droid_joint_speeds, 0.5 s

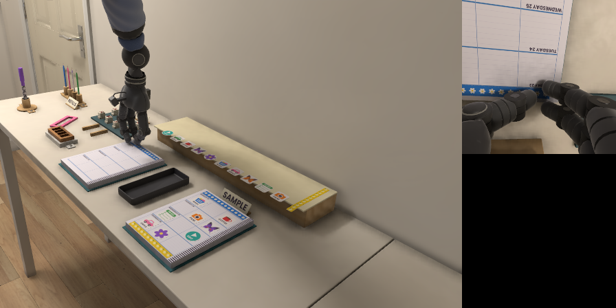R joints 101 8 -127 87 -49 14 70, 800 76 -14, -2 11 -99, -18 98 11, 5, tips 0 -14 176, 15 13 178, -15 14 178. Torso joints 789. Camera 380 -1062 530, 51 74 -44, 84 -55 5

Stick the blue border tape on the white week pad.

[0.00, 0.06, 0.01, 0.01, -0.05, 0.05, -0.51, 0.95, 0.000, -0.001, 0.003, 0.000, 0.000, 0.000, 0.000, 0.000, 0.000, 0.001]
